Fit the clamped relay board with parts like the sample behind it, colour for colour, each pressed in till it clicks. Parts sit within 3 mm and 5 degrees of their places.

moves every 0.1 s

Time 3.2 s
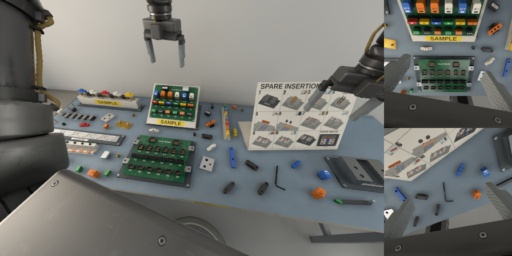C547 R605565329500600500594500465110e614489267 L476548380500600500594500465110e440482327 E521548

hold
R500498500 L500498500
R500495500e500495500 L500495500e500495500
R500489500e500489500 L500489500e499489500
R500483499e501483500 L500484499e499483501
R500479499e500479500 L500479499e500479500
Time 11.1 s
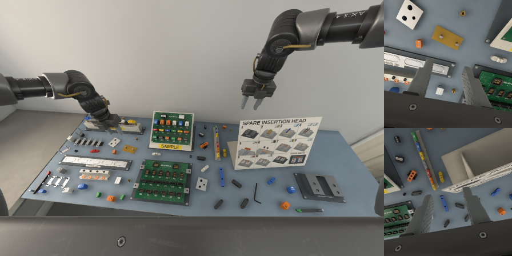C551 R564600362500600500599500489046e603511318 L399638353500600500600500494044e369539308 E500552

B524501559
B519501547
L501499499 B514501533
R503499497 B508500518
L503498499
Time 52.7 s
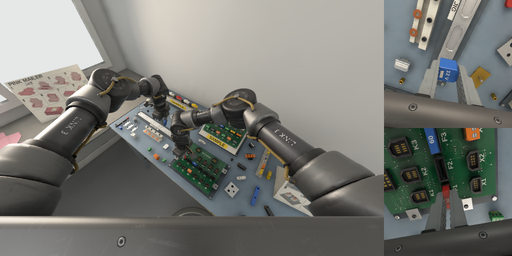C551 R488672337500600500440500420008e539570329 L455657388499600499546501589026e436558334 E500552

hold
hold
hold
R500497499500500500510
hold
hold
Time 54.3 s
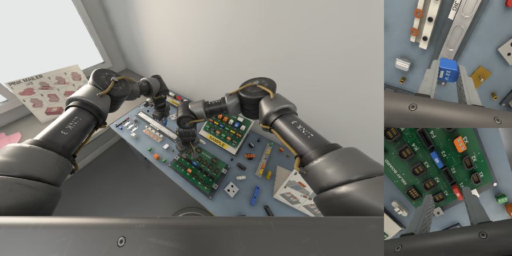C551 R496658333500600501414500449045e551563333 L455657387499600500546501589026e436557335 E500552

R546499483499554499500e543499504 L522500479500503499500
R546500484499555500500e544499502 L531500468500504499500
R547500486500556500500e545498500 L540499459500505500500
R547500488500556500500e544500497 L547500452500506500500
R549500490499556500500e549504494 L550500449500506500500
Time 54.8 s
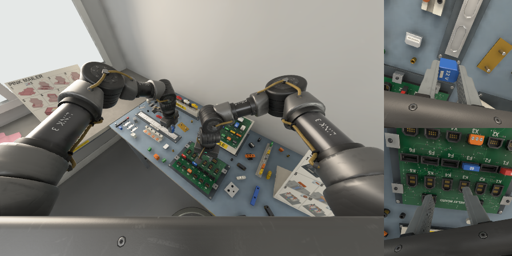C551 R519657326500600500407500538045e573562334 L471657371500600500552500586026e435553335 E500552

R549500493499555500500e550506491 L549500450500506500500
R549501496499556500500e551503489 L546504453500506500500
R549500498500556500500e551502486 L542508457499505499500
R549500501500556500500 L532513467499504499500
R548500503500555500500 L522515477
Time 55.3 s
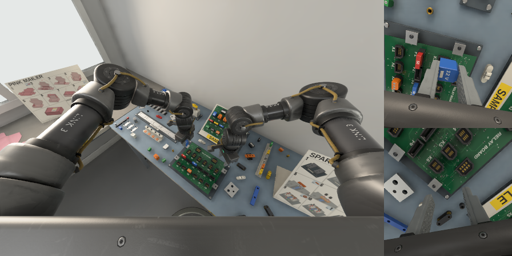C551 R540657324499600500466500594045e598564328 L491659351500600500559500581026e444555335 E500552

R548500506499556499500 L511515488500502500500
R547500508499555499500 L504513495
R547500512500555500500e541495476 L500508500
R546500514500555500500
R546500516500555500500
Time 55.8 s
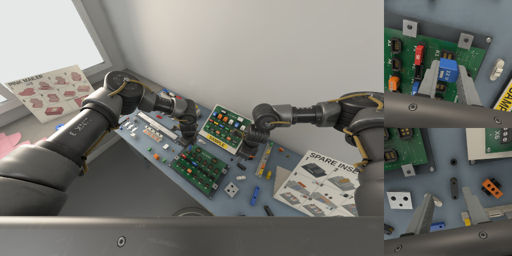C551 R566657329500600500564500577045e619563316 L495665347500600500561500579026e447559334 E500552

R545500517500555500500
R544500519500555500500
R543500521500555500500
R539500521500550500500e515497486
R534500520500544499500
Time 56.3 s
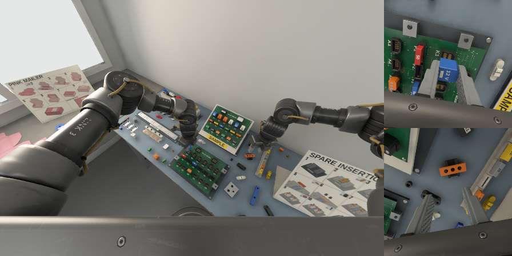C551 R587658338499600500600501497045e631563306 L495665347500600500561500580026e447559334 E500552

R524499515500532499500
R516499509500522500500
R507499505501511500500
R502500502
R500500500
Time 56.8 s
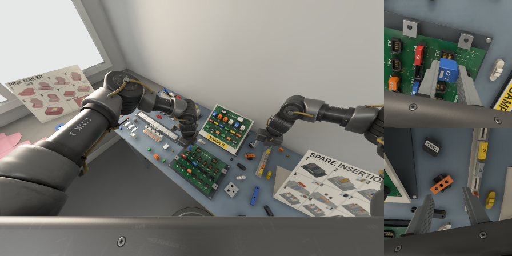C551 R594657343500600500593501463045e633562304 L495665347500600500561500580026e447559334 E500552

hold
hold
L501509499
L501518499
L500521499
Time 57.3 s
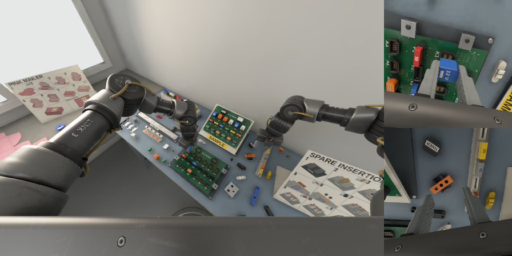C551 R594657343500600501593500464045e633562304 L495668347500600500561500580026e448561333 E500552

L499517501501499500500
L500516500
L500515500
L500514500
L500516500
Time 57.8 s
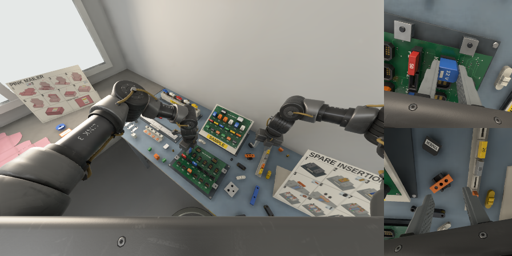C551 R594657343500600501593501464045e634563306 L495673348500600501560500580026e450566334 E500552

hold
hold
L500512500
L500508500
L500502500
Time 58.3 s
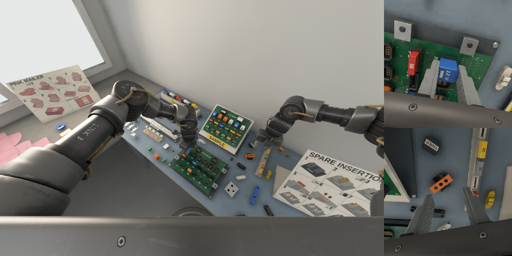C551 R594657343500600501593500464045e633563305 L495673348500600501560500580026e449565334 E500552

L500498500
L500497500
hold
hold
hold
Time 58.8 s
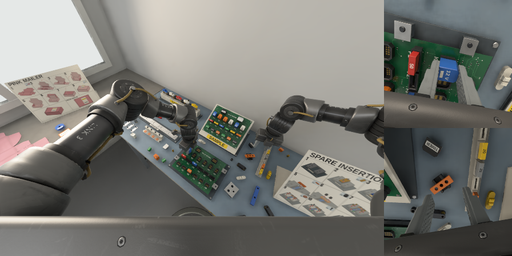C551 R594657343500600501593500464045e633562304 L495673347500600500560500580026e449565333 E500552

hold
L500496500500500500510
hold
hold
L500498499
R501500501 L500500499
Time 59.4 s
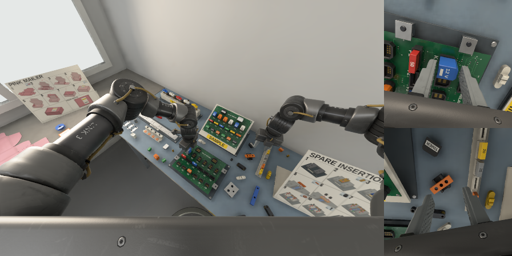C551 R594657343500600501593500464045e633562304 L495672347500600501560499580036e449564333 E500552

R504500505500502500500 L500496499
R510500509500504500500 L499489500
R520500512500508500500 L495477502500498500500
R531500513499511500500 L489469504500495500508
R538500511499513500500 L476468508500487500500
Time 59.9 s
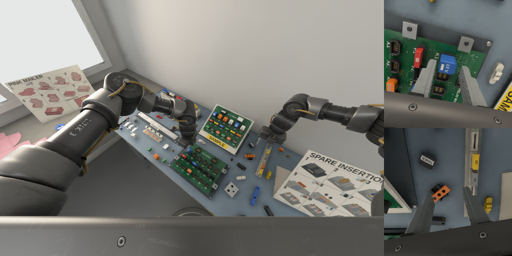C551 R600657346500600500590500457045e634562303 L494666347500600501559499581036e446558334 E500552

R539500507500513500500 L462474513499480500500
R531500501500510499500 L446485520499472500500
R522499498500507499500 L436493524500467500500
R510499497 L431499525500464500500
L429500525500463500500
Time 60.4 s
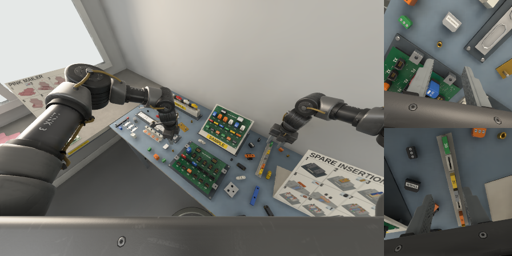C551 R614657348500600500582500443045e638562299 L472657356500600500521500598044e422554334 E500552

L430500525500463500500
L431500526500463500500
L431500526500463500500
L430501526500463500500
L430500526500463500500
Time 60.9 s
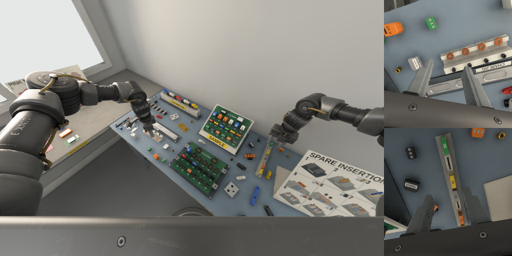C551 R615657348500600500582500442045e638562299 L438657368500600500460500592044e401556329 E500552

L432500525500464500500
L436500523501466501500
L445500520501471501500
L459500515501478500500
L474499511500486500500
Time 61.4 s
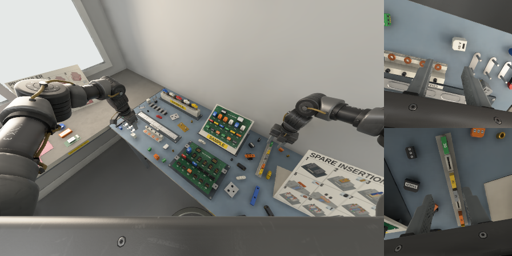C551 R615657348500600500582500443045e638562299 L407657379500600500417500556044e395560326 E500552

L488500505500493500500
L496500502
hold
hold
R500507498500501500476e500501499 L498508497500500501495
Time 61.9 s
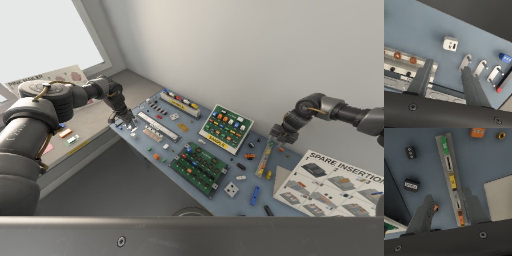C551 R615657348500600500582500442045e638562299 L402657381500600500412500548044e396561326 E500552

R501516497e499504500 L497517495
R502529495500500500500 L496531493
R503537494 L496540493
R503538495 L496543493
R502534496 L498537496
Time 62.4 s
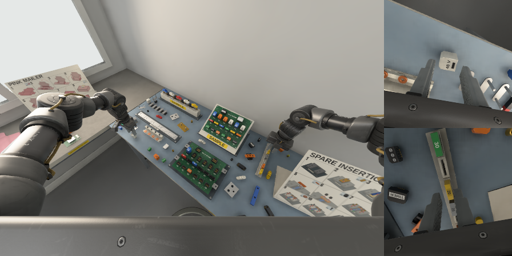C551 R616672346500600499582500442021e636568299 L400674378500600500412500548039e398570325 E500552

R500523498501500500500 L500525499
R500513499 L500515499
R500505500
hold
hold
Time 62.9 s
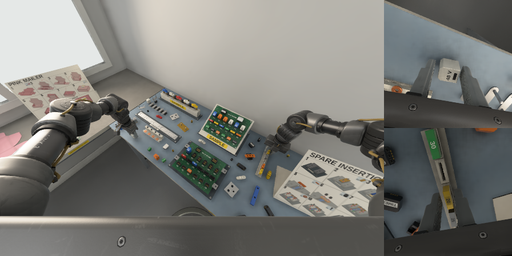C551 R616677346500600500582500442021e635572300 L401679378500600500412500548039e401576325 E500552

R500499500500500500479 L499500501500500500460
hold
L500500500
hold
hold
hold
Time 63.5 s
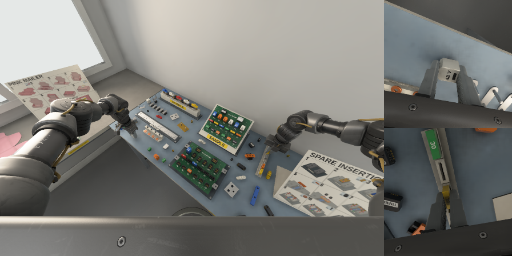C551 R616677346500600500582500442008e635572300 L400679378500600500412500548026e401576325 E500552

R500494500 L500494500
R500486500 L500486500
R499473500500499500500 L500472499
R496463500500497500500e508479496 L502463497500499500500
R488454501500491500500e506472500 L509457495500496500500
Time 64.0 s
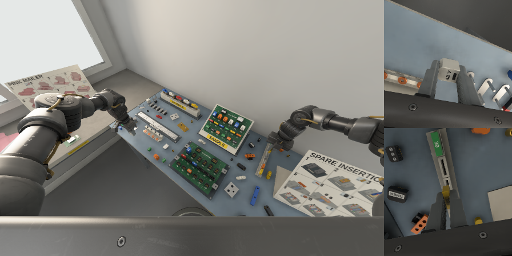C551 R616668346500600500582500443008e637567298 L401670378499600501412499548026e395569324 E500552

R478451502500483500500 L519459490499492500500
R465454503499472500500 L533470483499486500500
R453458505499463500500 L545481477499481500500
R445463506499456500500e478477527 L555493471500477500500e499499500
R442467507500453500500e473471530 L560497469500475499500
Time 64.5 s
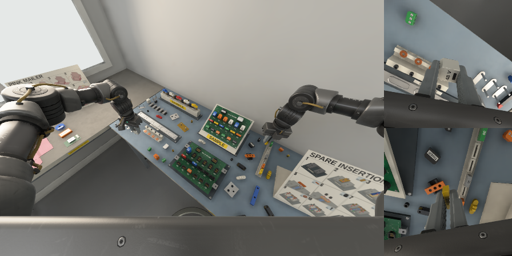C551 R601648347500600500598500481008e634555305 L415657371499600500404499528026e389561323 E500552

R441474506500452500500 L562500468500474499500
R439481506500452500500 L563500468499474499500
R435489506499452500500e453479536 L564500467499473500500e528504512
R433495508499452500500e447481536 L565500467500473500500e535497515
R437498508500456500500e448488531 L564500467500473500500e541497516
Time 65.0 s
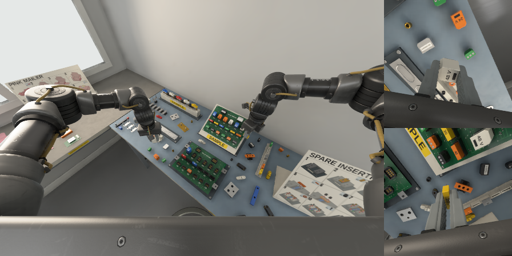C551 R571639350500600500581500558008e614544321 L445657355499600500401499485026e400564328 E500552

R445500506500462500500e456497523 L563501467500473499500e545498515
R460500504500472501500e467498515 L563500467499472500500e548498513
R474500502500482501500 L564499467499472500500e555497512
R489500501501491500500 L563499467500473500500e558498509
R496500500 L564499468500474500500e561496506
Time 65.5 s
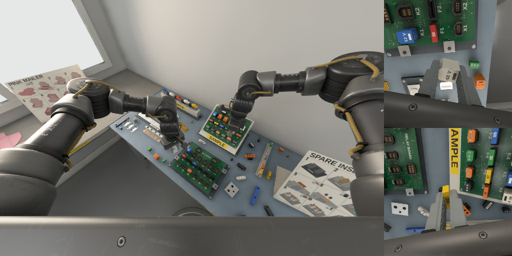C551 R550639353500600500543500590008e599543328 L476657339500600500417500443026e425563334 E500552

L564500467500473500500e563500501
L562500468500473500500e561503497
L555500471500476499500e556501494
L547500475500480499500e548498493
L534499483500486500500e536498493
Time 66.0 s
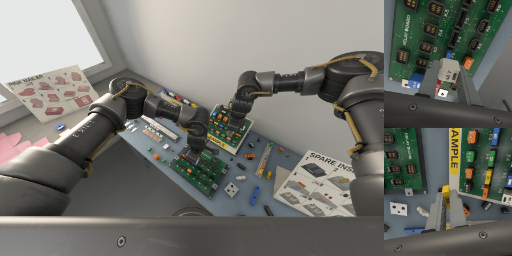C551 R549639353500600500541500591008e598543329 L507658323500600500451500413026e453562332 E500552

L522499489500491500500e521500495
L510499495500495500500
hold
hold
hold
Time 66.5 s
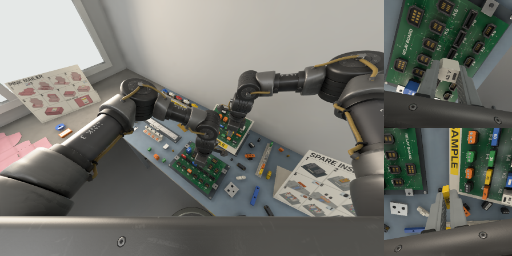C551 R549638353500600500541500591008e599543329 L513657321500600500458500409026e459562331 E500552

hold
L500500499 B500500495
B501500481
R501500499 B503500463
L502500500 B504500448
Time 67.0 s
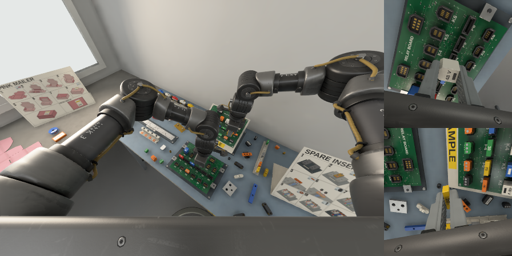C551 R550638353501600500542499591008e601543327 L513657320500600500458500409026e462563332 E500552

R504501500 B504500442
B504500445
B503500457
R498499499500500500500 B502500476
R496499499
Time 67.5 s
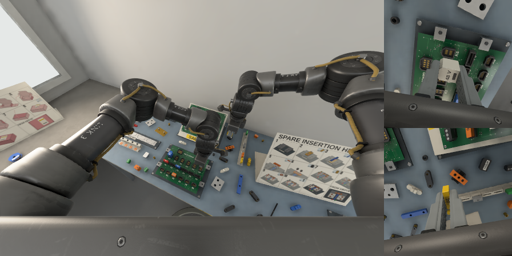C551 R549639353500600500542500591008e598543328 L512657321499600500458500409026e458563331 E500552

R495499500
hold
L500500500
hold
hold
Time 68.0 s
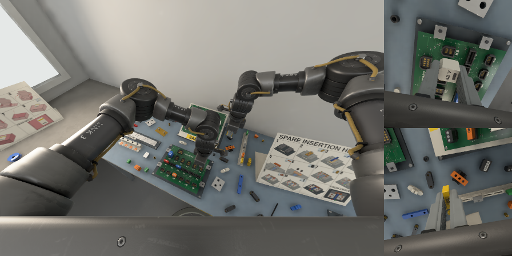C551 R549639353500600500542500591008e599543329 L513657321500600500458500409026e459563331 E500552

hold
hold
R501502494 L499504500
R504505487 L499508500
R508510474 L499513499
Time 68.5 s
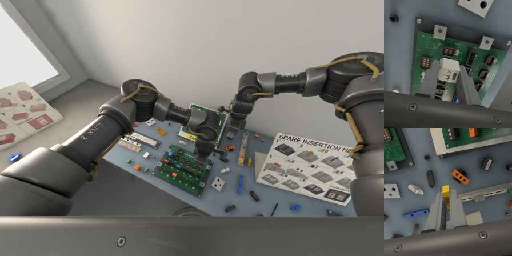C551 R550639351500600500542500591008e600544328 L513659321500600500458500409026e460564331 E500552

R510515463 L499515499
R507520451 L499515500
R503523443e512518495 L500512500
R495524439e501520500 L500507500
R489524441
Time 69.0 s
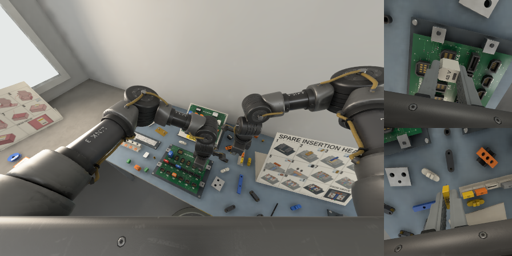C551 R552649328500600501542499591008e606551326 L512665320500600500458500409026e459568330 E500552

R483522447 L499500500
R482518457
R484512470
R489508481
R495504491
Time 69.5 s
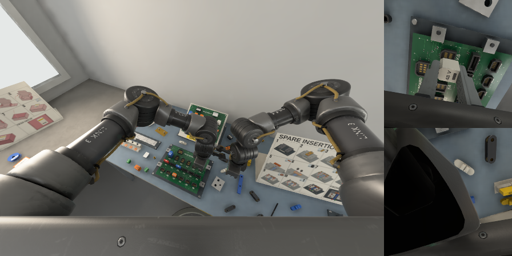C551 R545657309500600500542500591008e596562329 L512665320500600500458500409026e460568330 E500552

hold
hold
hold
hold
L500509500
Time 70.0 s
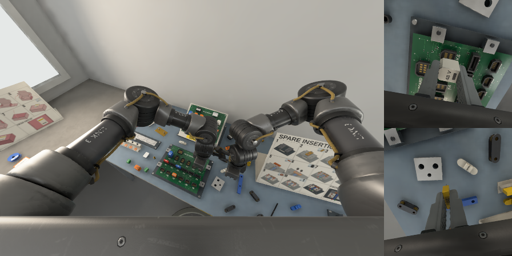C551 R545657308500600500542500591008e595562329 L512665321500600500458500409026e459568330 E500552

L501518500500499499500
L501521500
L500517500
L500516500
L500515499
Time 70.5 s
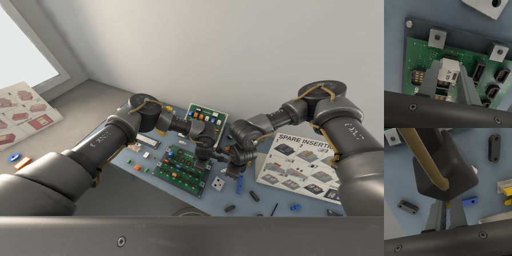C551 R545657308500600500542500591008e595563329 L513673321500600500459500409026e460574329 E500552

L500514500
L500515500
hold
hold
L500512500
